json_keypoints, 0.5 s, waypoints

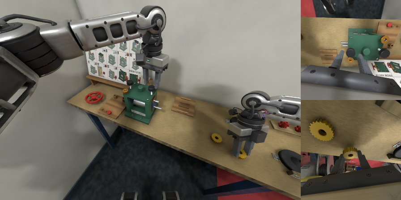R 256 -355 875, -47 -2 -88, 13 -99 -5, 39. L 476 -10 1048, 0 0 -100, 58 81 0, 43. Base. Camera 122 -1 1291, 72 -1 -70, -1 -100 0
{"right": {"points": [312.7, -352.4, 981.0, 252.1, -325.3, 876.8, 259.6, -384.1, 874.0]}, "left": {"points": [475.6, -10.2, 1167.6, 494.2, 15.2, 1047.7, 457.7, -35.7, 1047.6]}, "base": [0.0, 0.0, 0.000]}

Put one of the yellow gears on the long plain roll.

{"right": {"points": [333.9, -318.5, 1009.0, 296.3, -260.7, 907.7, 315.9, -302.0, 888.9]}, "left": {"points": [487.3, 45.0, 1208.3, 522.9, 104.7, 1090.9, 468.7, -13.4, 1086.3]}, "base": [-0.3, -0.1, 0.000]}
